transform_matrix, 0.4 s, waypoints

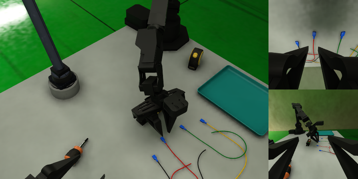R 377 -190 1052, -9 100 -2, 100 9 -2, 66. L 383 69 906, 44 -12 -89, 28 96 1, 21. Camera 607 -305 1568, -45 49 -75, 73 68 0
right matrix: 0.015 0.996 -0.088 0.377 0.020 0.088 0.996 -0.190 1.000 -0.017 -0.019 1.052; gripper: 0.066
left matrix: -0.851 0.282 0.442 0.383 0.257 0.959 -0.117 0.069 -0.457 0.014 -0.889 0.906; gripper: 0.021

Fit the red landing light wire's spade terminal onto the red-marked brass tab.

right matrix: 0.014 0.996 -0.088 0.377 0.021 0.088 0.996 -0.190 1.000 -0.016 -0.019 1.052
left matrix: -0.866 0.288 0.409 0.388 0.267 0.958 -0.108 0.071 -0.423 0.015 -0.906 0.865; gripper: 0.022
